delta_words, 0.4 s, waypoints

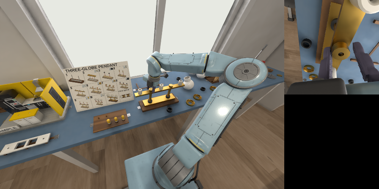R 70 411 470, 0 100 0, -69 0 72, 36. Base. Camera 1429, 0 69 72, 100 0 0

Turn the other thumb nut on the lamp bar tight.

R left 2 away 1 tipaway 0 close 29
